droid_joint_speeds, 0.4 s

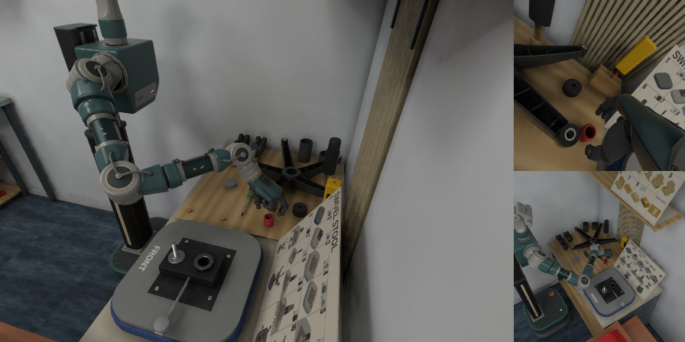R joints 45 38 -55 93 28 -70 51, 619 -156 797, 0 0 -100, 100 -9 0, 58, tips 15 10 125, 24 83 126, 6 84 125, -10 40 66, -21 39 60. Torso joints 667. Base. Camera 741 -842 1429, -20 80 -57, 97 25 2

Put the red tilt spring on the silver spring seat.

[-0.09, -0.05, -0.02, -0.14, -0.09, 0.16, 0.01, 0.51, 0.000, 0.012, -0.001, 0.000, -0.008, -0.001, 0.000, -0.008, -0.001, 0.000, 0.002, -0.001, -0.001, 0.000, -0.003, 0.000, 0.000, 0.000, 0.000]
